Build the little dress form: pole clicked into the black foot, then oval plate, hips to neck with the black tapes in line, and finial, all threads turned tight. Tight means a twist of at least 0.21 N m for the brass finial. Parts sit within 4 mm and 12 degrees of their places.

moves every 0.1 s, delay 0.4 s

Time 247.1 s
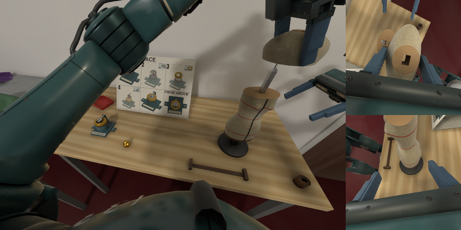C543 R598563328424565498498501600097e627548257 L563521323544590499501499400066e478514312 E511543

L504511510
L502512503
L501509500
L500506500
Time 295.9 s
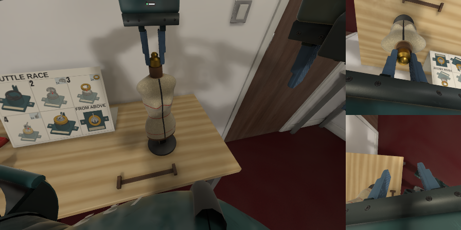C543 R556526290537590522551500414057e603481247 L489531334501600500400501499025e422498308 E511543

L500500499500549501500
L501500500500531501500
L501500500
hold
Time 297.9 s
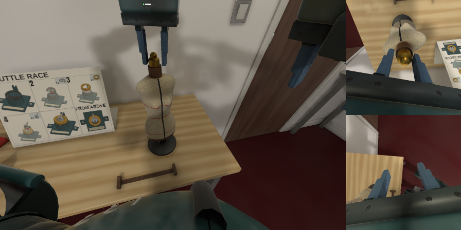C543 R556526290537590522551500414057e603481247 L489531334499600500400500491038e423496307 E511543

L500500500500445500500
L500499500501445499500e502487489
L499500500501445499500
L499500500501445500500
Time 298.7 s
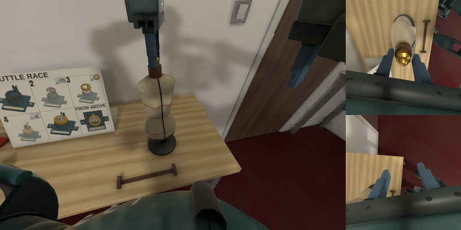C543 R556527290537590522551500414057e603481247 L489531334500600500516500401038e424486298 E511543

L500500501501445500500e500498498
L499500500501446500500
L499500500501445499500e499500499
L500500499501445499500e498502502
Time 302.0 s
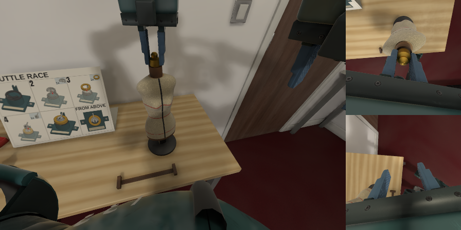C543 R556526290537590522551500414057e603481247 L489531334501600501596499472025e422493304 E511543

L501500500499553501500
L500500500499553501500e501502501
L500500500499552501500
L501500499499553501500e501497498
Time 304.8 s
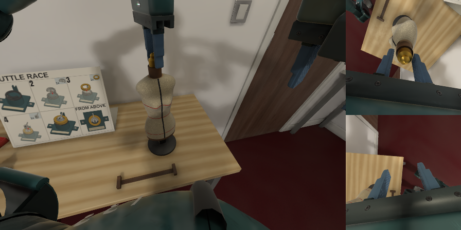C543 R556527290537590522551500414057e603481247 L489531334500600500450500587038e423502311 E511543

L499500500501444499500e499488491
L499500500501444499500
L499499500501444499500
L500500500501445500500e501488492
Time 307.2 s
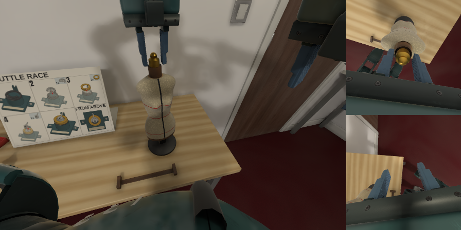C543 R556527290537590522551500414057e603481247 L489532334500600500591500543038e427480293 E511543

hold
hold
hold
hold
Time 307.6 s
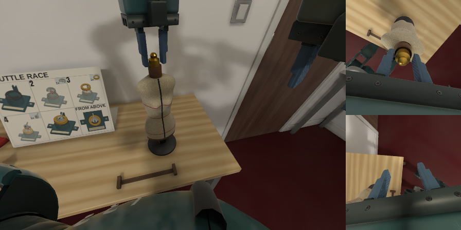C543 R556527290537590522551500414057e603481247 L489532334500600500587500549038e427480293 E511543

hold
L500500500500504500500
L501500500500523500500
L501500500499543500500
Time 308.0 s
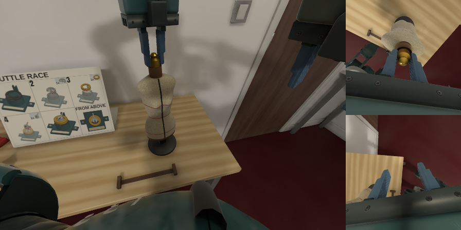C543 R556527290537590522551500414057e603481247 L489532334500600500587500550025e427480293 E511543

L501500500499552500500
L501500500499553500500
L501500500498553501500
L501500500498554501500e498511510
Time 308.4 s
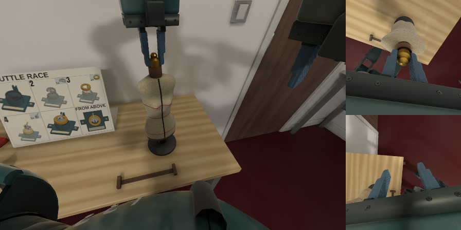C543 R556526290537590522551500414057e603481247 L489531334500600500598500519025e425482295 E511543

L500500499499554501500
L500500499499554501500
L500500500499554501500e500511509
L501500500499552501500
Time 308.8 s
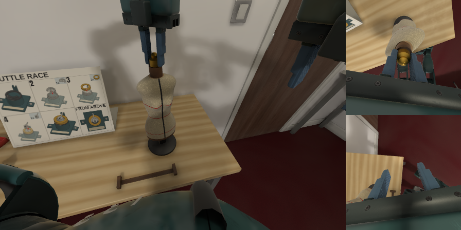C543 R556527290537590522551500414057e603481247 L489531334500600500582500443025e423488300 E511543

L501500500499540501500
L501500500499528501500
L501502500499521501500
L501504499500519500500
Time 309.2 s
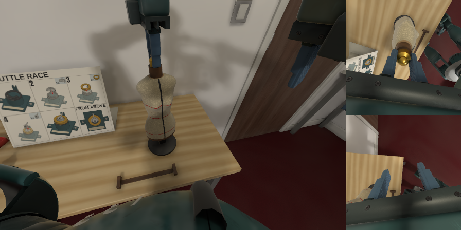C543 R556526290537590522551500414057e603481247 L489531334501600500517500401025e422493304 E511543

L500504499499518500500
L501504500499518501500e500502502
L502504500499518501500e501501501
L502504500499518501500
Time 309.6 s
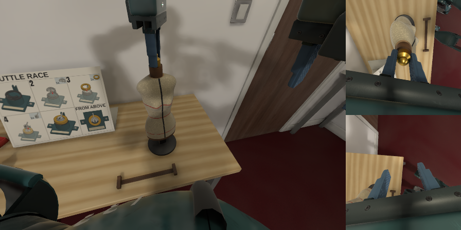C543 R556526290537590522551500414057e603481247 L489531334501600500481501402025e422496306 E511543

L501504500499518501500
L501504500499518501500
L501504499499518500500
L501504500499519501500
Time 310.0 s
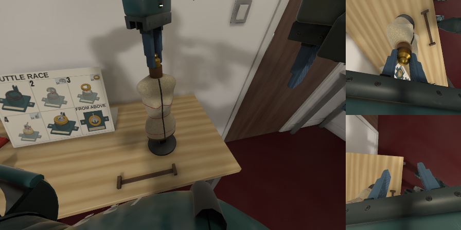C543 R556527290537590522551500414057e603481247 L489532334500600500456501410025e422497307 E511543

L502504500499519501500
L502504499499518501500
L502504499499518500500
L501504500499519500500e500498499
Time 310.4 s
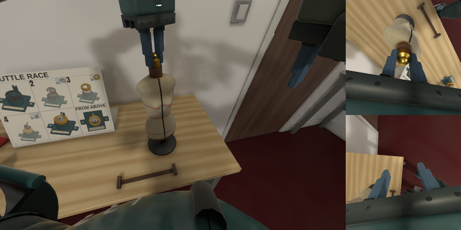C543 R556526290537590522551500414057e603481247 L489532334500600500433501426025e422498308 E511543

L501504499499519501500e500494496
L500504498499518501500e500497498
L500504499499518501500e501502501
L500504499499519501500e501504503
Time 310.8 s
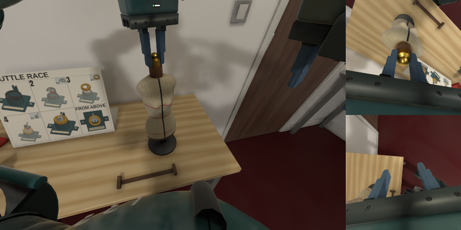C543 R556526290537590522551500414057e603481247 L489532334501600501416501446025e422499309 E511543

L500504499499519501500e501504503
L500504499499518501500
L500504499499511501500
hold
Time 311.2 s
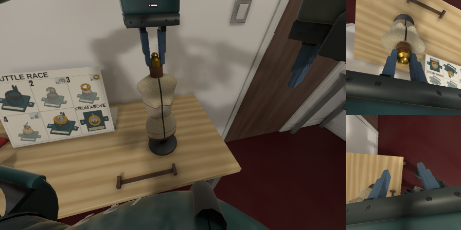C543 R556526290537590522551500414057e603481247 L489531334501600501404501470025e422499308 E511543

hold
L499505499499507502500e501498499
L499505499499514502500e500495497
L499505499499516501500e500497498
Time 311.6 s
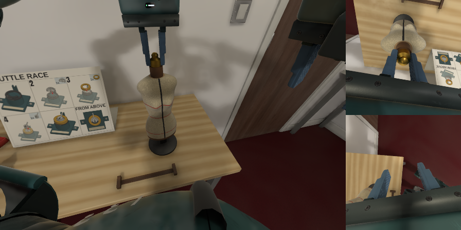C543 R556526290537590522551500414057e603481247 L489532334501600501401501486025e422500309 E511543

L499505499499516501500
L499505499499516502500
L499505499499516502500
L499505499499510501500
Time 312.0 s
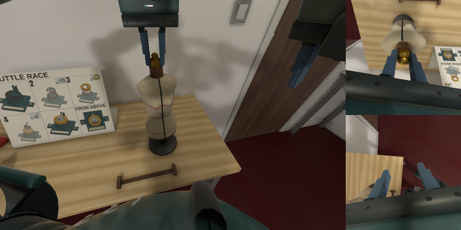C543 R556526290537590522551500414057e603481247 L489532334501600501400501501025e422498308 E511543

L499505499499504501500
hold
hold
L499504500
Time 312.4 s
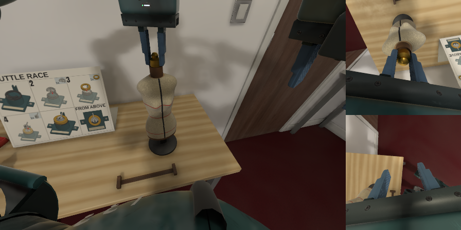C543 R556526290537590522551500414057e603481247 L489531334501600501402501520025e422499309 E511543

L499502499499501501510
L499502499499501501508
hold
L500500500
L501499500500500501514
L500493500e502491495
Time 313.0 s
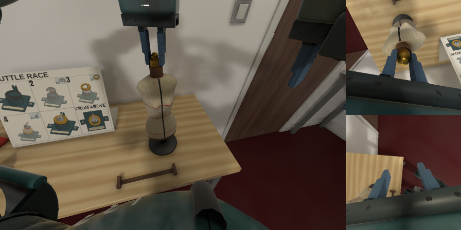C543 R556526290537590522551500414057e603481247 L489532334501600500402501522031e422499309 E511543

L498486500e502485491
L492478496e497483487
L483474492e490482482
L469480486e475485476
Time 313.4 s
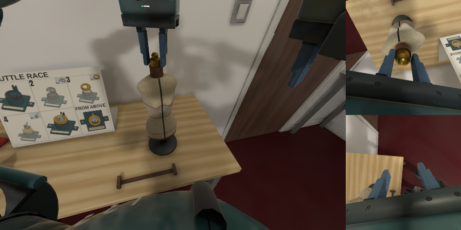C543 R556526290537590522551500414057e603481247 L489532334500600500402500522038e423498308 E511543

L458490480500499500500e463493473
L454497475e457503475
L455499473e458510478
L460498471499500500500e463512479
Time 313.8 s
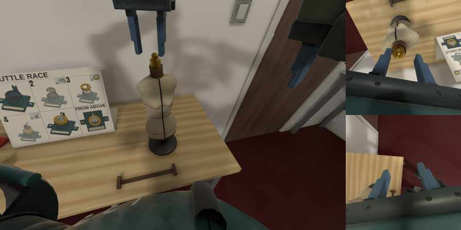C543 R556527290537590522551500414057e603481247 L484522332500600500402500522047e418491300 E511543

L466497472
L475497478
L486497486
L494498494
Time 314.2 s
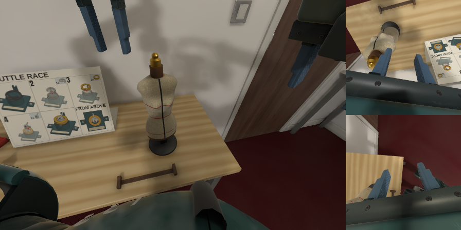C543 R556527290537590522551500414057e603481247 L465521321500600501402500521047e400494290 E511543

hold
hold
hold
hold
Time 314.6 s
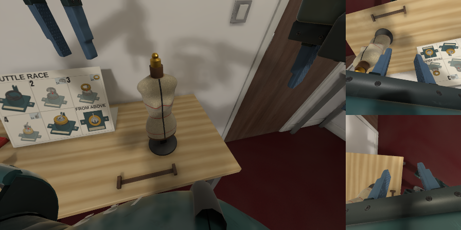C543 R556527290537590522551500414057e603481247 L456520312501600500402501522047e394497286 E511543

hold
hold
hold
hold
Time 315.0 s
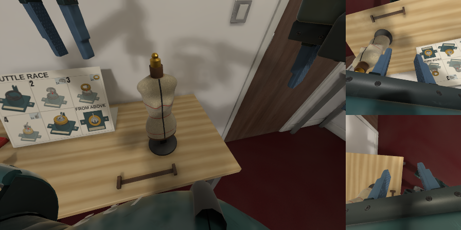C543 R556527290537590522551500414057e603481247 L455520312500600500402500522047e394497286 E511543

hold
hold
hold
hold
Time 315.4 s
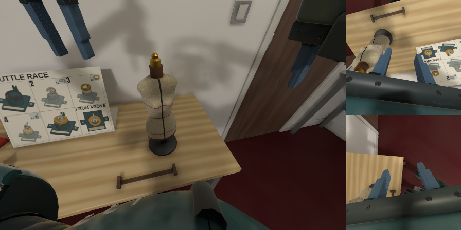C543 R556527290537590522551500414057e603481247 L455520312500600500402500521047e394497286 E511543

done
